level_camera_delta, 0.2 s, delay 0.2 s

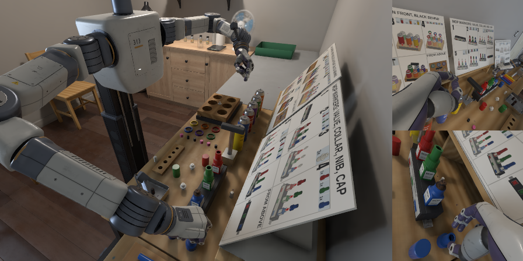R -17 535 258, 3 100 0, 94 -3 33, 26, tips 15 26 124, 24 68 125, 6 68 125, -10 40 62, -21 39 58. L 159 317 805, -56 64 -52, -68 0 74, 0, tips 33 -78 95, 28 -110 121, 5 -40 64, -9 -38 59, -22 -37 55. Base. Camera 601, 0 60 80, 100 1 0

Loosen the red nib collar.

R508451524500543501501t500500500i500500500m500499500r500500503l500501501 L500500500t500500500i500500500m500500500r500500499l500500500 B500500500
